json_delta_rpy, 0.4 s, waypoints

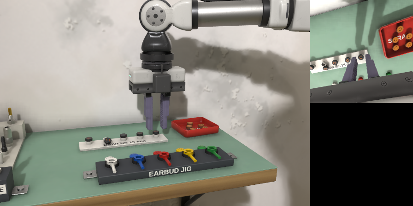R 743 33 36, 1 0 -100, -25 -97 0, 22. Camera 224 342 240, 83 -49 -25, -51 -86 0

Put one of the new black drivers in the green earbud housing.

{"arm": {"position": {"x": -0.5, "y": 1.1, "z": -10.7}}}
